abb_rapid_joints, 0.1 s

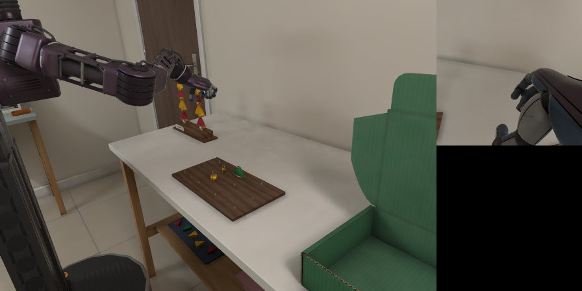R joints 61 44 -68 109 30 -78 93, 567 -139 201, 20 24 -95, 90 -44 8, 26, tips 13 11 90, 13 64 91, 5 36 63, -9 34 55, -18 33 51. Torso joints 712. Base. Camera 110 -1112 458, 42 83 -38, 87 -48 -9
MoveAbsJ [61.2,44.3,-68.3,109.1,30.3,-78.5,92.5], vmax, fine, tool0;
g_MoveTo 26.4;
Set_thumb [12.9,11.3,90.5];
Set_index [13.5,64.0,91.5];
Set_middle [5.3,36.5,62.6];
Set_ring [-9.0,34.0,55.4];
Set_little [-18.2,32.6,50.5];
Set_torso [711.5];
Set_base [0.0,0.0,0.0];

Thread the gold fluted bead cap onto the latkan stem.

MoveAbsJ [72.5,46.2,-87.8,110.5,29.8,-82.1,108.0], vmax, fine, tool0;
g_MoveTo 23.5;
Set_thumb [12.9,13.3,90.5];
Set_index [13.5,65.0,91.5];
Set_middle [4.8,36.5,62.2];
Set_ring [-8.0,34.0,55.4];
Set_little [-17.2,32.6,50.5];
Set_base [0.0,0.2,0.0];
